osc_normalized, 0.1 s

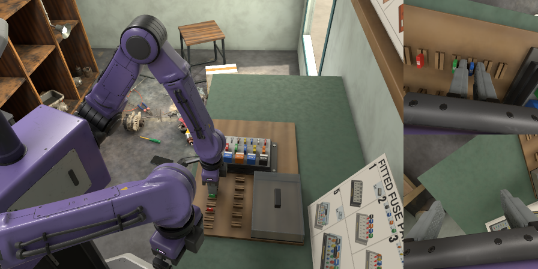R 489 2 293, 0 0 -100, 0 100 0, 94. L 369 342 34, 0 0 -100, -34 94 0, 15. Base. Camera 701 -223 905, -39 61 -69, 88 47 -7

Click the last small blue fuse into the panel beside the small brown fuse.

[0.000, 0.000, 0.000, 0.000, 0.000, 0.000, -1.00, 0.000, 0.000, 0.000, 0.000, 0.000, 0.000, 1.00, 0.000, 0.000, 0.000]
